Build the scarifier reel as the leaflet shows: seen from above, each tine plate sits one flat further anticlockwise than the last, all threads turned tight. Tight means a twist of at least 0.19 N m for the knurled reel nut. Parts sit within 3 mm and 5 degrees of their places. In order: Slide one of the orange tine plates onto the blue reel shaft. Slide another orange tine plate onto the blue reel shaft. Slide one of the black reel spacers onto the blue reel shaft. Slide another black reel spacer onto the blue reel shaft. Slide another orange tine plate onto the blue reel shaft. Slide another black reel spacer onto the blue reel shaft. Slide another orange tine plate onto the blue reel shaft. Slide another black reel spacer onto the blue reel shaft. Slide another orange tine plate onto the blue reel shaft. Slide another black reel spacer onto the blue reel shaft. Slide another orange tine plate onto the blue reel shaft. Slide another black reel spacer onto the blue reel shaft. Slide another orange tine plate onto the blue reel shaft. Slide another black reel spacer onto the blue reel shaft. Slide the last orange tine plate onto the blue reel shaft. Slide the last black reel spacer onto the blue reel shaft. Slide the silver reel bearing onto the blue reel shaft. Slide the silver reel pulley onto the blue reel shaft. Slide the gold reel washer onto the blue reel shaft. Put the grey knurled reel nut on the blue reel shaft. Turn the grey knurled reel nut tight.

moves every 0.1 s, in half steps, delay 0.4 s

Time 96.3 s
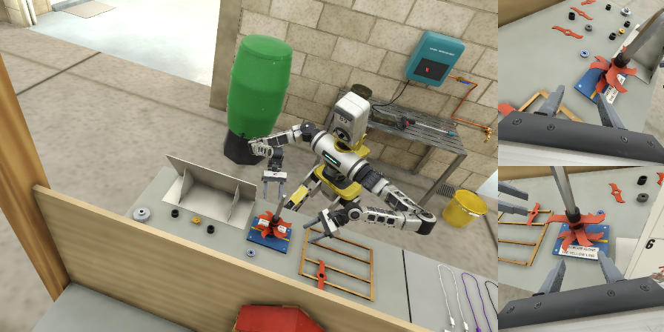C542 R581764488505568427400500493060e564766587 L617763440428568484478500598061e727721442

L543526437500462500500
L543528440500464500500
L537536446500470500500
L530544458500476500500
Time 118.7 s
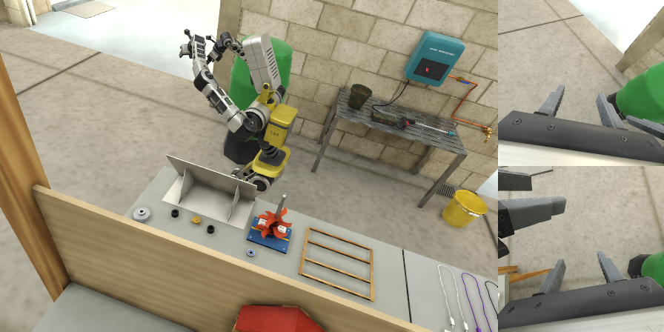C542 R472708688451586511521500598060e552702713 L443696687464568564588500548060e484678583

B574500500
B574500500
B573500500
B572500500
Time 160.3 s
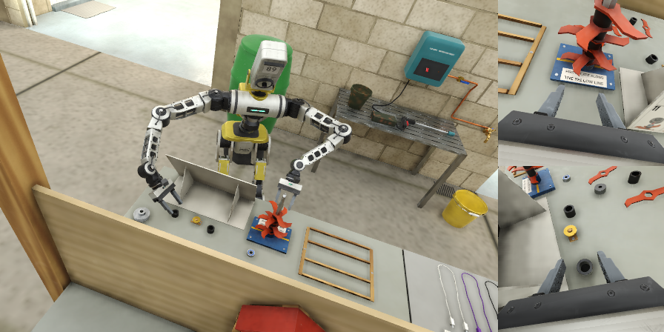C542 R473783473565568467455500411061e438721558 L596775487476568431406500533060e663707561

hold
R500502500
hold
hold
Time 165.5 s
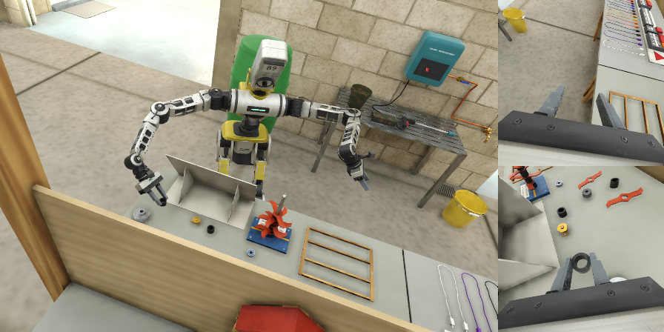C542 R459773473564568465452500412032e436716561 L692734504571568481474500403060e676694582

R500466500e500464500 L500464500e500464500
R500468500e500466500 L500466500e500466500
R500466500e498466501 L500466500e502468499
R500464500e500464500 L500464500e500464500
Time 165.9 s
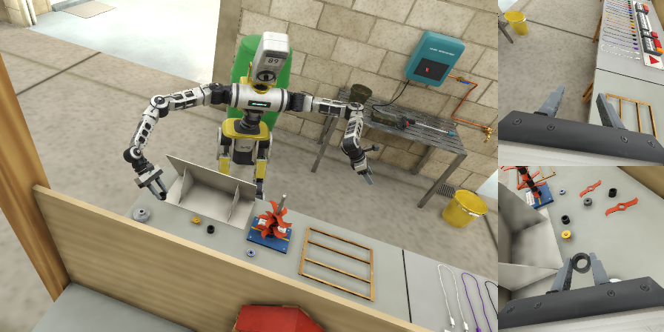C542 R458763473564568465452500412032e436707561 L692724504571568481474500403060e676685583

R500464500e500464500 L500466500e500462500
R500464500e500464500 L500466500e500464500
R500468500e500464500 L500468500e500466500
R500478500e502472499 L500478500e500470500
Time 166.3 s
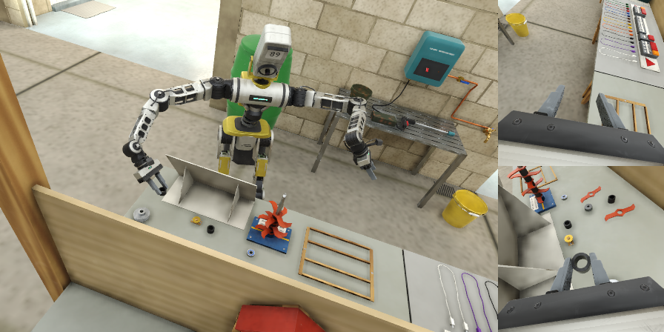C542 R458755473564568465452500412032e436699561 L692716504571568481474500403060e676678582

Re502486499 Le502484499
hold
hold
hold
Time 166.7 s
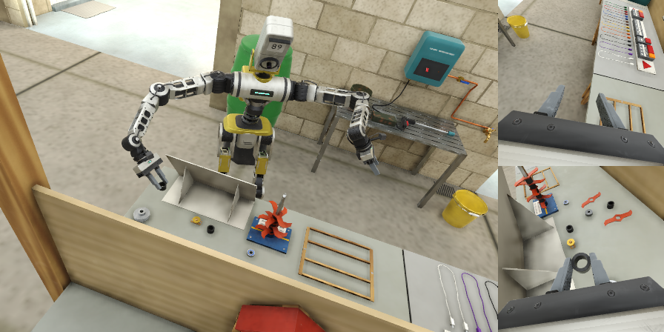C542 R458747473564568465452500412032e436691561 L692709504571568481474500403060e676669583

R500498500
B501500498
B504500490
B509500476
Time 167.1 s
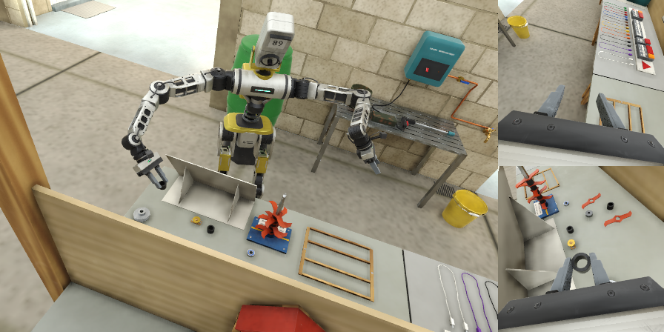C542 R459746473564568465452500412032e437689561 L692708504571568481474500403060e676668582

L498500497 B514499461
R497502499 L497500495 B519499448
R496500500 B522499439
R498500501 L499500498 B524499433
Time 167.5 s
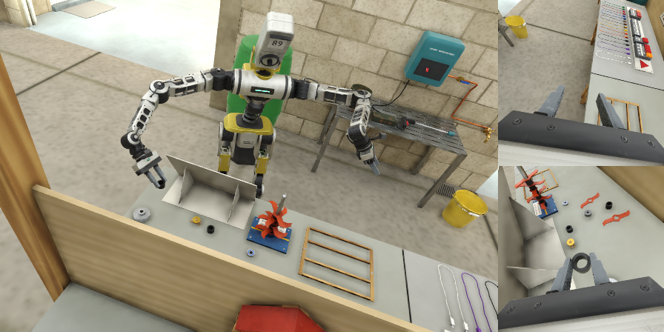C542 R456746474563569463450500413032e436689561 L690708500570568480472500404060e675668580

R498500501499502498500 B525498430
L497498499 B525498432
R500500500500500500500 B523499437
L501500502 B519499445
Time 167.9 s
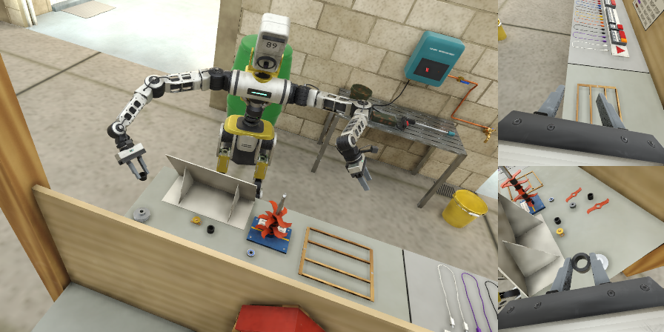C542 R432746484556569453436500423032e429689572 L668708469566568468457500410060e668667554

B515499456
B511500470
R502500499 L503500501 B506500485
L506500501 B503500490
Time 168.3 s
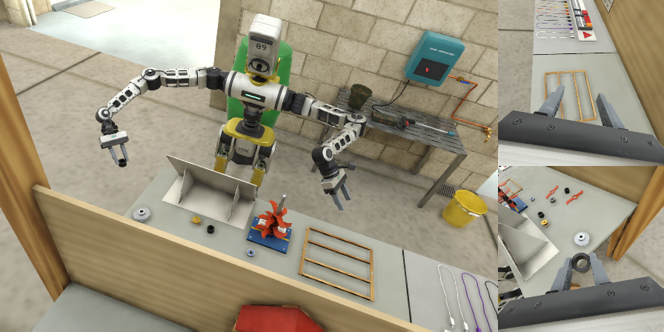C542 R407746500545568442421500438032e421689588 L634707438558568456439500421060e652667520

R503498498 B504500480
R498500501 B508500466
B510499461
L496500498 B508499470
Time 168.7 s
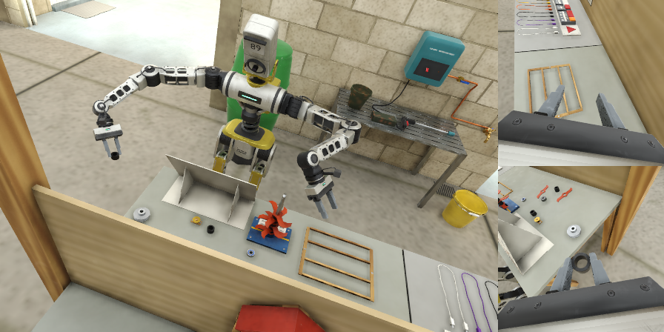C542 R399746508540568439417500445032e419689596 L620708428554568451433500426060e642667506

B504500487
R503496498 L506500501 B501501498
L506502501 B500500499
B500500497
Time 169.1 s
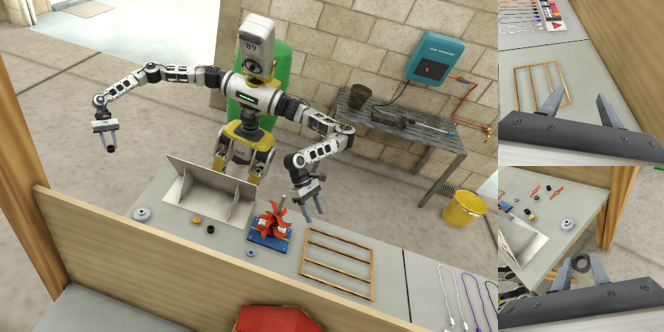C542 R389747520534568435412500453032e418689605 L602708419549568446426500433060e633668496

B501500495
B502500493
B502500492
B503500490
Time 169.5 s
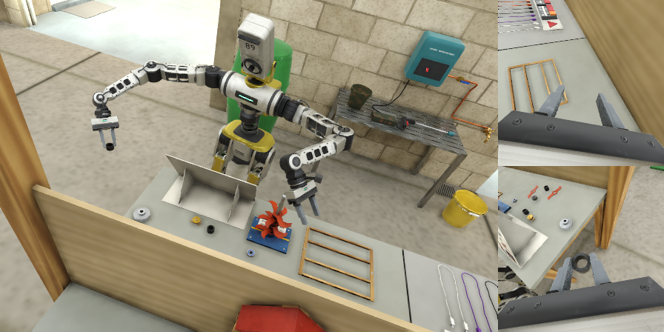C542 R388746521533568435411500454032e418689607 L600708418548568445425500434060e630668493

B503500489
B503500488
B503500487
B504500486
